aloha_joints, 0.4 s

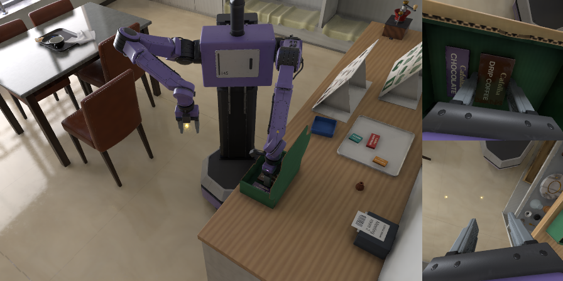R joints 142 51 38 127 -47 -79 80, 403 -212 187, 0 1 -100, 0 100 1, 59. L joints 118 -10 7 84 9 -40 81, 541 143 16, 0 0 -100, -84 54 0, 56. Torso joints 740. Base. Camera 1453 -12 1174, -70 -7 -71, -5 100 -6
[2.065, -0.176, 0.116, 1.458, 0.149, -0.697, 1.413, 0.60, 2.475, 0.892, 0.661, 2.212, -0.815, -1.381, 1.390, 0.63, 0.740, 0.000, 0.000, 0.000]

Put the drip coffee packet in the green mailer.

[2.059, -0.177, 0.115, 1.454, 0.148, -0.695, 1.413, 0.71, 2.475, 0.891, 0.661, 2.211, -0.813, -1.382, 1.390, 0.63, 0.740, 0.000, 0.000, 0.000]
